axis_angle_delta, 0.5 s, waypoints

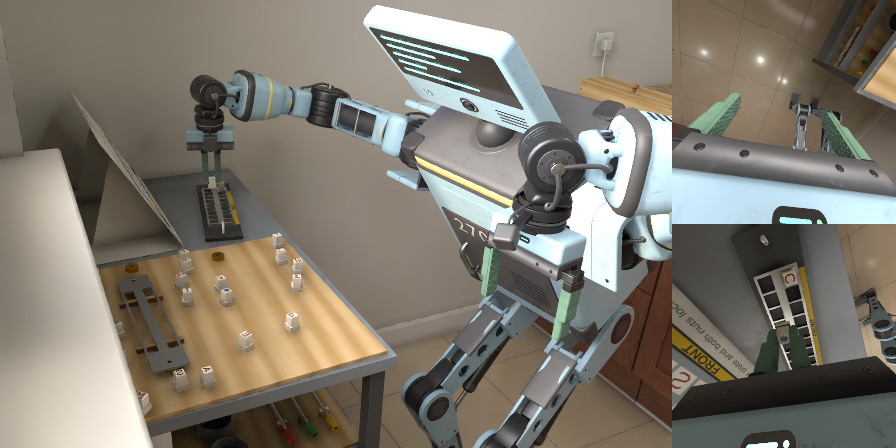R 421 -636 84, 1 1 -100, -91 42 -1, 15. L 420 323 229, 0 0 -100, 0 -100 0, 110. Base. Camera 1058 786 697, -52 -73 -43, -82 57 3

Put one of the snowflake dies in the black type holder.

right position: -0.4 -3.5 -2.5; rotation: -0.16 0.06 0.98 4.1; gripper: 0.0
base: 0.0 0.0 0.0
